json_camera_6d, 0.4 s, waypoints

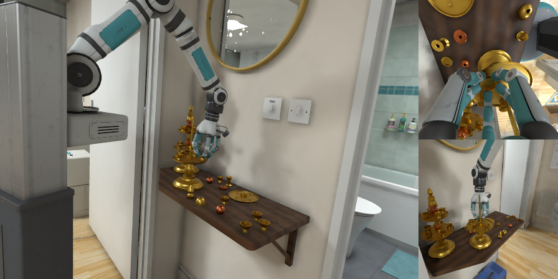R -25 62 1062, -22 96 18, -96 -25 15, 27, tips 0 -21 147, 20 -6 146, 12 18 147, -14 18 147, -20 -7 147. Base. Camera 384, 9 -98 -16
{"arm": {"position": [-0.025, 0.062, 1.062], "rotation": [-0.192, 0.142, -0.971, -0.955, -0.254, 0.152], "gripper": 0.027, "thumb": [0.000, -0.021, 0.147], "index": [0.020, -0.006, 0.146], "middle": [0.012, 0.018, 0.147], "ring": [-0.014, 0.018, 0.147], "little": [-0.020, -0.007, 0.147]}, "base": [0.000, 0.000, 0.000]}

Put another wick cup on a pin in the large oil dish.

{"arm": {"position": [-0.025, 0.061, 1.062], "rotation": [-0.192, 0.143, -0.971, -0.956, -0.253, 0.151], "gripper": 0.026, "thumb": [0.000, -0.022, 0.147], "index": [0.020, -0.007, 0.146], "middle": [0.012, 0.018, 0.147], "ring": [-0.014, 0.018, 0.147], "little": [-0.020, -0.007, 0.147]}, "base": [0.000, 0.000, 0.000]}
